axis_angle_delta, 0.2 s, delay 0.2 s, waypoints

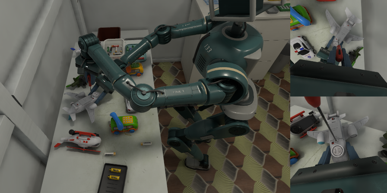R 622 229 791, 47 70 -53, 86 -51 8, 46. L 608 232 931, 15 8 -98, 97 -19 14, 17. Base. Camera 216 783 1614, 15 -60 -79, -97 -24 0

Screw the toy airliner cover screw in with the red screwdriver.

right position: 0.0 0.0 0.1; rotation: -0.24 -0.87 -0.42 0.4; gripper: 3.7
left position: 0.0 0.1 0.0; rotation: -0.15 -0.08 0.99 47.0; gripper: 0.8
base: 0.0 0.0 0.0
